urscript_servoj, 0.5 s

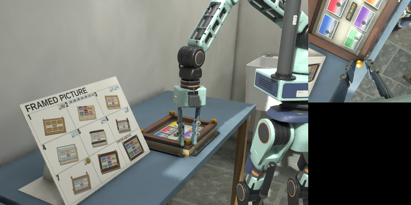R joints -100 54 18 87 -21 43 122, -187 512 64, 0 -1 -100, 10 -100 1, 32. Torso joints 419. Base. Camera -1239 781 516, 95 -13 -29, -13 -99 2
servoj([-1.7515, 0.9396, 0.3205, 1.5194, -0.3705, 0.7545, 2.1261])
rq_move(196)
set_torso([0.419])
set_base([0.000, 0.000, 0.0000])

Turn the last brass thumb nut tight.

servoj([-1.5834, 1.0069, 0.5786, 1.5238, -0.6674, 0.8248, 1.1466])
set_base([0.000, 0.000, -0.0001])
